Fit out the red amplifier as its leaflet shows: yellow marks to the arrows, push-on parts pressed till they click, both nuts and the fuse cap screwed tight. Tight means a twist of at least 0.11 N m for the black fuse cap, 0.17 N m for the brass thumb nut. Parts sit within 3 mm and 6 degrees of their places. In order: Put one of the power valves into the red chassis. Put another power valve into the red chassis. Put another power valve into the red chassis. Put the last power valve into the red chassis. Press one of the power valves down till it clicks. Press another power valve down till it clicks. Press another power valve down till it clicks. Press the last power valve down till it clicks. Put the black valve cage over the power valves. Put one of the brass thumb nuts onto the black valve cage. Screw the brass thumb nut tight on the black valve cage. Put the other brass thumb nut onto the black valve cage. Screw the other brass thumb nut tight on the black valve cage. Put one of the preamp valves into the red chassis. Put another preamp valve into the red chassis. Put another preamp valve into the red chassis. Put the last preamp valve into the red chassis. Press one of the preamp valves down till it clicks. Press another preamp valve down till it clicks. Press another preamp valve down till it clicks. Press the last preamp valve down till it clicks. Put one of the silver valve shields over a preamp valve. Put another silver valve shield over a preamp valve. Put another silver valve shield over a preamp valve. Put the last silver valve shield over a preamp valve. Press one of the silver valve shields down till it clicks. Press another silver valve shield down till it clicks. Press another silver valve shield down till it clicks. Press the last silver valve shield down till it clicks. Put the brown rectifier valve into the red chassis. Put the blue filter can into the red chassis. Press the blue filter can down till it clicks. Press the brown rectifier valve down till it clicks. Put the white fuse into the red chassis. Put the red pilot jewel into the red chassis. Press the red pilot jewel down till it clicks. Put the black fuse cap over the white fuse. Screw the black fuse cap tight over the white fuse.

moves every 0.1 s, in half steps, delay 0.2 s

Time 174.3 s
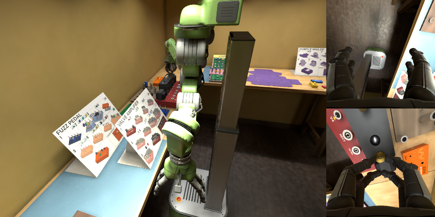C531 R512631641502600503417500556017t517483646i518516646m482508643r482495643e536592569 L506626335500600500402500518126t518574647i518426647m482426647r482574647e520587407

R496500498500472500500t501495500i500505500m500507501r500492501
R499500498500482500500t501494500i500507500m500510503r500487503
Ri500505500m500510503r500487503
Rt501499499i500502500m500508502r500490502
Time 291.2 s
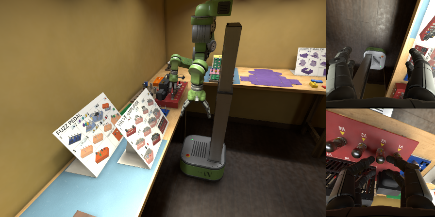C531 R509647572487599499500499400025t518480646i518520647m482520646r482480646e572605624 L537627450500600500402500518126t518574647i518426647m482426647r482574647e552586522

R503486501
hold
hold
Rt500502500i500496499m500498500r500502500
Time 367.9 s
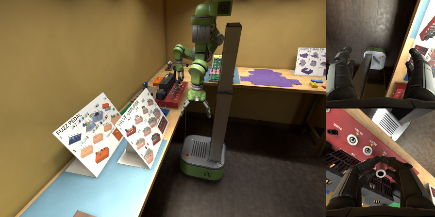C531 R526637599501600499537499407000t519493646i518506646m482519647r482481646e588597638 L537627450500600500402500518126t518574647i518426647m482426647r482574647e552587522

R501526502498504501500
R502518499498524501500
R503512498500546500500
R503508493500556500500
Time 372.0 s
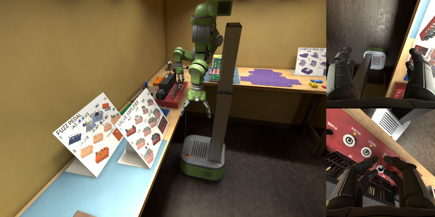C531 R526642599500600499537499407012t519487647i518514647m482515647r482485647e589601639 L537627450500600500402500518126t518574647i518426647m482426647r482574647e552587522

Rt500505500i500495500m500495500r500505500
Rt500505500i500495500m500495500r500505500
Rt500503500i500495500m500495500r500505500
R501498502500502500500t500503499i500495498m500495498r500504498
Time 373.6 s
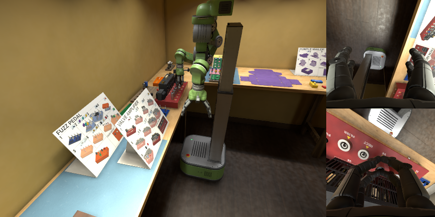C531 R526645597496600499522500402000t519495647i518507647m482504643r482493644e589605639 L538626450499600500402499519126t518574647i518426647m482426647r482574647e552587522

R502532506r500502501
R502516506m500500502r500502501
R500496504
R499480498500502493500m500501501r500501500
R496468486500506496500t500503498r500501500
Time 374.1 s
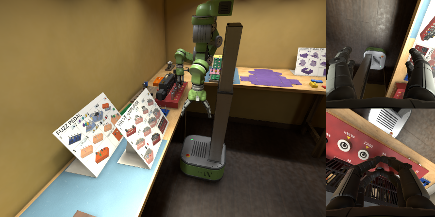C531 R526645597497600499522500402000t519494646i518507647m482504643r482493644e589605639 L538627450499600500402500518126t518574647i518426647m482426647r482574647e552587522

R491470463502516499500m500499499r500502499
R486482445500522500500i500496498
R486500445500520500500t500503499
R490516459500516500500m500498499r500502499
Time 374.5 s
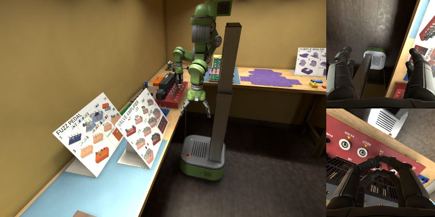C531 R525640594500600500516500401000t519494646i518507647m482507645r482493645e585602636 L537627450500600500402500518126t518574647i518426647m482426647r482574647e552587522

R494524480r500503499
R498526497
R502526503
R502526503m500497499
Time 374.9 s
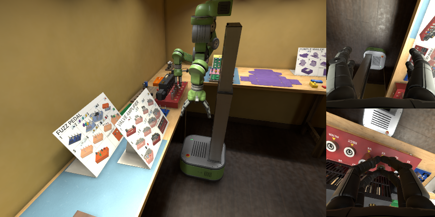C531 R522642585500600501505501400000t519494646i518507646m482506645r482493645e579604631 L537627450500600500402500518126t518574647i518426647m482426647r482574647e552587522

R504530502499500498500t500502498m500499500
R505536504m500499501r500501501
R503536505m500500501r500501501
Rm500501502r500501502
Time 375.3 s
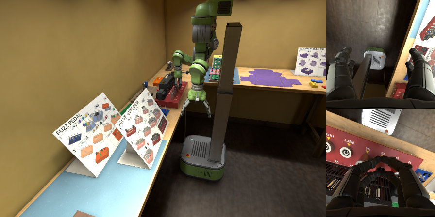C531 R522645584499600500505500400000t519494646i518507646m482505643r482494644e579606631 L537626450500600500402500518126t518574647i518426647m482426647r482574647e552587522

Rt500503499r500500502
Rm500502502
R502530506r500500502
R502514506
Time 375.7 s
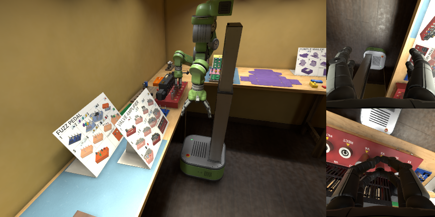C531 R522645584497600499504499400000t519494646i518507646m482504642r482493642e580607632 L538626450499600500402500519126t518574647i518426647m482426647r482574647e552587522

R502496503m500503503r500499503
R501478497r500498502
R497466488
R490470466t500497501i500502501m500509502r500493502
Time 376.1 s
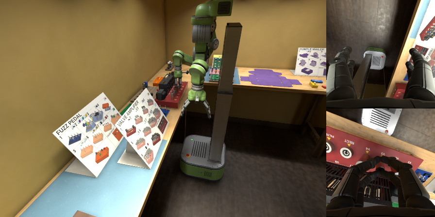C531 R522644584499600500505500400000t519494646i518507646m482507644r482492644e579606631 L537627450500600500402500518126t518574647i518426647m482426647r482574647e552587522

R487484447t500499501i500501501m500504502r500496502
R485502448i500500501r500498502
R488516463t500501500i500499500m500500501
R494524483t500502500i500498500m500498500r500503500
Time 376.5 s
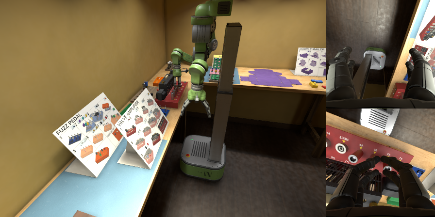C531 R520639576500600500505500400000t519492647i518508647m482512646r482488646e574602626 L537626450500600500402500518126t518574647i518426647m482426647r482574647e552587522

R501526497m500497500r500504500
R502526503m500496500r500504500
R505532504i500498499
R505538504t500502499m500496500r500498500
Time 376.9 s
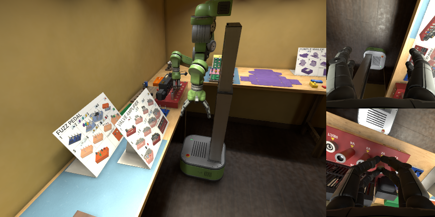C531 R518643572500600500505500400000t519493647i518507648m482511647r482491646e571605623 L537627450500600500402500518126t518574647i518426647m482426647r482574647e552587522

R503546505i500497499
R503548505r500498501
Rt500502500r500496502
R494502502500500500500t500497500i500502499m500501502r500505503
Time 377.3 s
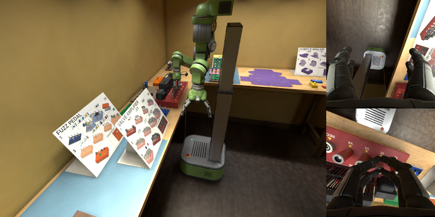C531 R518644571497600498505498400000t519494647i518507647m482508645r482487644e572606623 L538626450499600500402499519126t518574647i518426647m482426647r482574647e552587522

Rm500505506
Rm500507505
Rm500502501
hold
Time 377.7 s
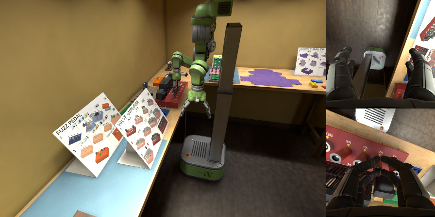C531 R518644571496600498505499400001t519491647i518508646m482508647r482491646e572607623 L537627450500600500402500518126t518574647i518426647m482426647r482574647e552587522

R498502501501500497500t500502500i500499500m500497500r500501501
R498492501501498494500t500505500i500495500m500494500r500503501
R498482504503494493500
R500484512503472493500t500502499i500497499m500496498r500504498
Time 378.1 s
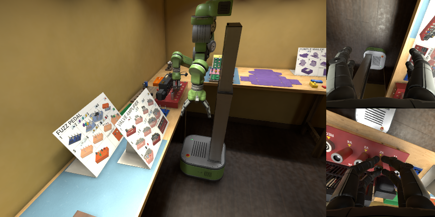C531 R518644571497600498505499400001t519492647i518509646m482509647r482493647e572606623 L537627450500600500402500518126t518574647i518426647m482426647r482574647e552587522

R503492519502448496500t500505498i500494498m500492497r500508497
R506500520500448500500r500507497e510480512 Le500502500
R506500513500464500500i500494497m500492497r500507497
R504500507500480500500t500505498i500494497
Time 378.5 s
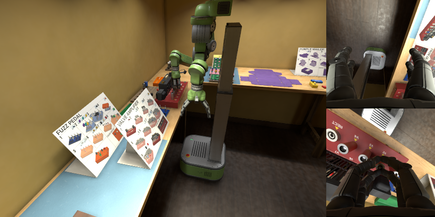C531 R517641573501600500529500404000t519494647i518507647m482507647r482494647e571603623 L537627450500600500402500518126t518574647i518426647m482426647r482574647e552587522

Rm500493497
R498500501500498500500t500504498i500494498
hold
R501500502m500494497r500506497
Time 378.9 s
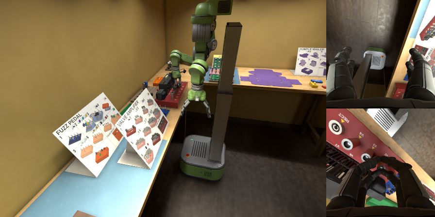C531 R518642574501600500541500409000t519495647i518507647m482506647r482494647e572600624 L537627450500600500402500518126t518574647i518426647m482426647r482574647e552587522

hold
Ri500495497
hold
hold
R503510501499500503500t500503498i500495498r500505497 L501500502
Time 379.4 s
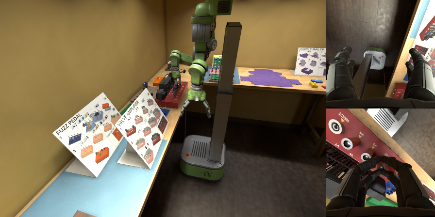C531 R518642574501600500541500409000t519494647i518507647m482506647r482494647e572600624 L537627450500600500402500518126t518574647i518426647m482426647r482574647e552587522

R506520501m500495497
R506524501
R502524503r500505498
R503530505500500500500m500497499
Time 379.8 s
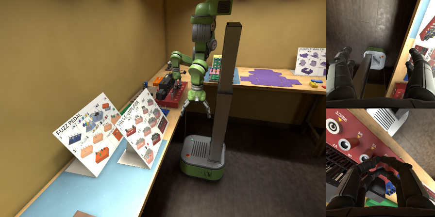C531 R518644574500600500541500409000t519494646i518507646m482505646r482494646e573602625 L537627450500600500402500518126t518574647i518426647m482426647r482574647e552587522

R504538507r500504499
R504538507i500496498
Rm500498500
Rt500503499m500499501r500503500
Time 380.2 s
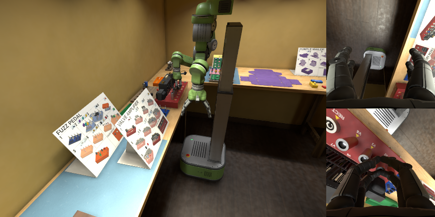C531 R518645574497600498541500409000t519494646i518507646m482505644r482494644e573603625 L538626450499600500402500519126t518574647i518426647m482426647r482574647e552587522

hold
R504532507m500500501r500502500
R504516507
R503496505505498492500r500501501
R499480498503494493500m500501502
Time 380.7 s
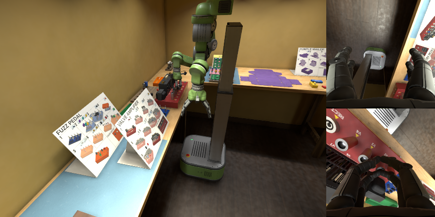C531 R518645574496600498541500409000t519494646i518507646m482505643r482494644e574604626 L538627450499600500402500518126t518574647i518426647m482426647r482574647e552587522

R491468487501490497500t500502498
R476466463500478500500
R465478442500466500500m500498499r500502499
R457492433500460500500
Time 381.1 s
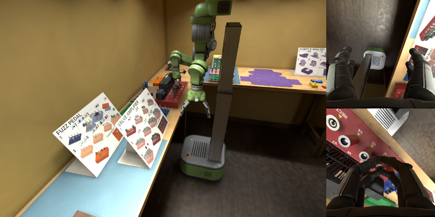C531 R518642573500600500544500410000t519494646i518507646m482507645r482493645e572601624 L537627450500600500402500518126t518574647i518426647m482426647r482574647e552587522

R459506436500464500500
R472518456498476501500m500498499r500503499
R487526480498488501500
R499526498498494501500
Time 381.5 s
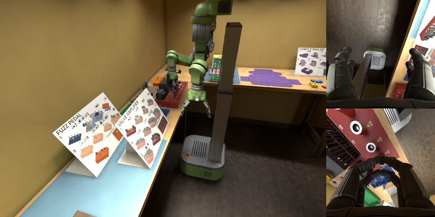C531 R510639561500600500564500423000t519494646i518507646m482507645r482493645e562596612 L537627450500600500402500518126t518574647i518426647m482426647r482574647e552587522

R505522504t500500501i500500501m500504502r500496502
R505522504r500497502
R505528504m500502501r500498501
R503536505t500500501i500501502m500499500r500501500
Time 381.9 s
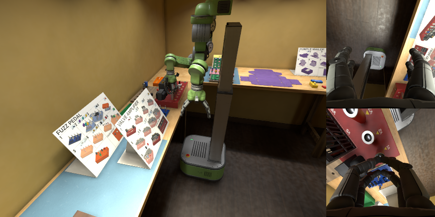C531 R507644557500600500571500429000t519494645i518506645m482508645r482493645e560597611 L537627450500600500402500518126t518574647i518426647m482426647r482574647e552587522

R502542506i500501502m500498500r500502500
R504542509m500497500r500503500
Rt499501499i500500501m500497498r500503498
R504540509t499505497i500494498m500491495r500509495
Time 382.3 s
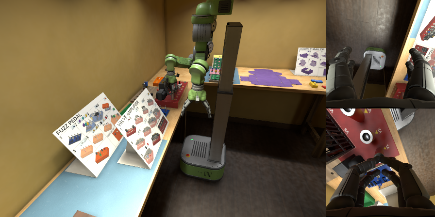C531 R507644556499600500570500429000t519494646i518504644m482509646r482492646e560598610 L538627450500600500402500518126t518574647i518426647m482426647r482574647e552587522

Rt499509496i500489496m500486492r500514492
R504534509
R502516511
R502496511
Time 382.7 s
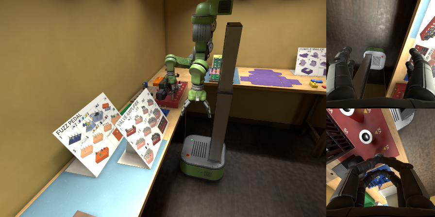C531 R507645556500600500570500429000t519494644i518504642m482506645r482495645e559598610 L538627450500600500402500518126t518574647i518426647m482426647r482574647e552587522

R504480509t500510496i500488496m500487494r500513494
R504470507
R503476505t500509496i500488495m500489495r500512495
R505490504t500510496i500487494m500487494r500513494
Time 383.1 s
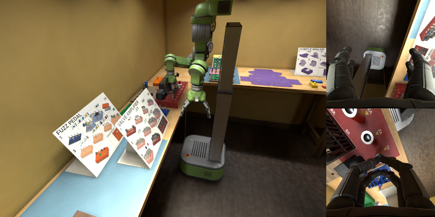C531 R507643557500600501571500429000t518495645i518506645m482506644r482495645e560597611 L537627450500600500402500518126t518574647i518426647m482426647r482574647e552587522

hold
hold
Ri500486494
hold
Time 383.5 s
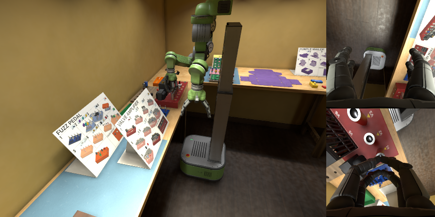C531 R507640557500600500571500429000t519495646i518506645m482506645r482495645e560596611 L537626450500600500402500518126t518574647i518426647m482426647r482574647e552587522

R499492506500504500500t500507496i500489495m500489495r500511495
R496478512500508500500t500496499i500501499m500501499r500498499
R484460527503520501500t500484500i500515501m500514501r500485501
R465446546503538501500t500481501i500520502m500519502r500480502
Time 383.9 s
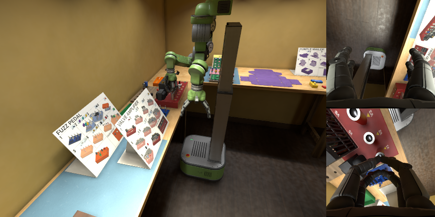C531 R507640557500600500570500429000t519495646i518506645m482506645r482495645e560596611 L537627450500600500402500518126t518574647i518426647m482426647r482574647e552587522

R448440567504554500500t500485501r500483502e476450515
R435446584504562500500m500509501e474438522
R429460596503564501500i500503500e472450527
R426480603498560501500r500499500e466480529
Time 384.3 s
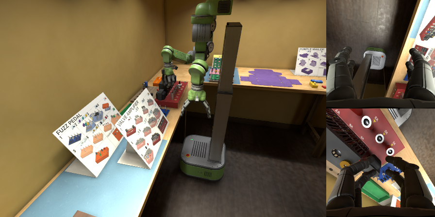C531 R500630566500600502550502413029t519477647i518522647m482521646r482479646e557590613 L537627450500600500402500518126t518574647i518426647m482426647r482574647e552587522

R422496605496556500500t500501500e462500534
R422512605497552502500i500499500r500501500
R424522604499552503500
R425528601501552502500
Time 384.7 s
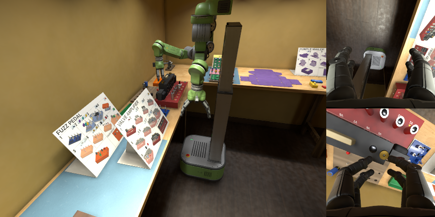C531 R484625587501600500508500400034t519475647i518525647m482524647r482475647e550584619 L537627450500600500402500518126t518574647i518426647m482426647r482574647e552587522

R426534600501554502500
R426538600501554502500
R428544599499556503500
R430546598499556503500
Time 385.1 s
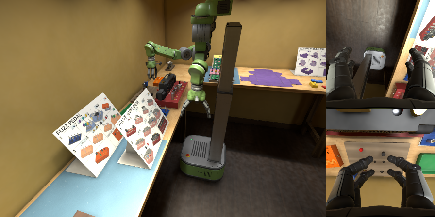C531 R468630608501600500469500405032t519476646i518524647m482524647r482476647e540587626 L537627450500600500402500518126t518574647i518426647m482426647r482574647e552587522

R436550589501552502500
R444552576502544503500
R461550554500532504500
R479540530500518504500
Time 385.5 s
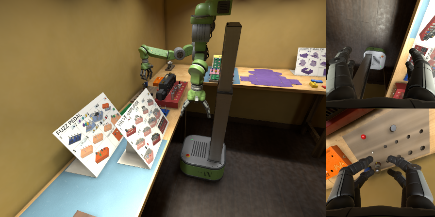C531 R452640628501600499434500424032t519476646i518524647m482524647r482476647e528587633 L537627450500600500402500518126t518574647i518426647m482426647r482574647e552587522

R493528512501508502500
R501516502501502502500
hold
R502500499
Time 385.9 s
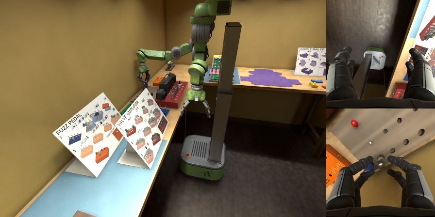C531 R446648636500600500423500436032t519476646i518524647m482524647r482476647e523587637 L537627450500600500402500518126t518574647i518426647m482426647r482574647e552587522

hold
hold
hold
hold
hold
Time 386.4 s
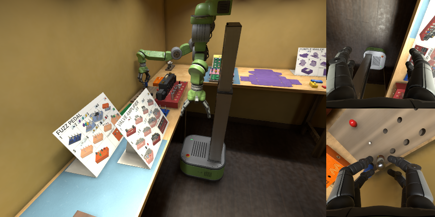C531 R446650636500600500423500436032t519476646i518524647m482524647r482476647e524587637 L537627450500600500402500518126t518574647i518426647m482426647r482574647e552587522

R506498501
hold
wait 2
R503508501
R504518500
